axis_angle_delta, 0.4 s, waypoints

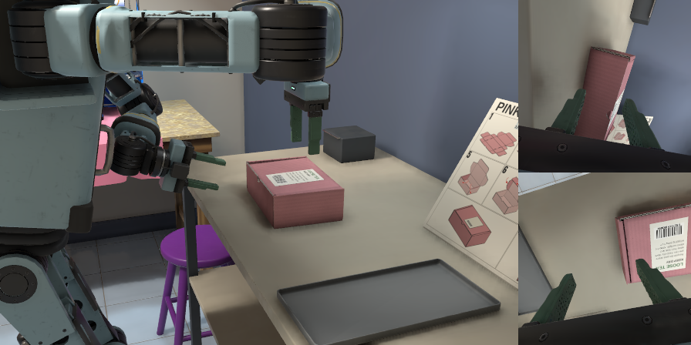R 457 -149 198, 1 0 -100, 4 100 0, 80. L 338 80 71, 95 -3 -32, 32 -1 95, 50. Base. Camera 33 -1086 494, 31 89 -33, 94 -34 -1

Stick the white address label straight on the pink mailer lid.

done
